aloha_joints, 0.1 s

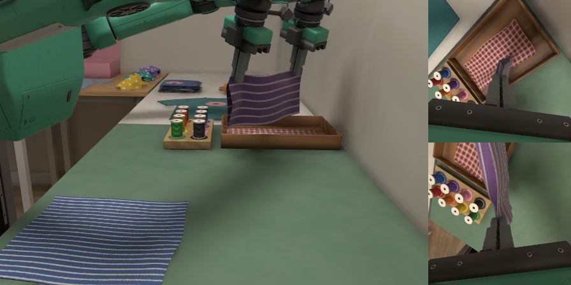R joints 107 14 -94 82 -58 84 20, 570 56 200, -20 22 -96, 70 -65 -29, 3. L joints 110 20 -108 63 103 -106 -94, 702 204 199, -13 29 -95, 71 -64 -30, 2. Torso joints 488. Base. Camera 664 -848 321, -15 94 -29, 99 16 1
[1.928, 0.347, -1.882, 1.107, 1.806, -1.855, -1.632, 0.02, 1.870, 0.239, -1.649, 1.426, -1.017, 1.472, 0.349, 0.02, 0.488, 0.000, 0.000, 0.000]

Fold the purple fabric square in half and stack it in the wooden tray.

[1.944, 0.367, -1.919, 1.115, 1.784, -1.847, -1.748, 0.00, 1.869, 0.187, -1.645, 1.406, -1.001, 1.423, 0.460, 0.03, 0.487, 0.000, 0.000, 0.000]
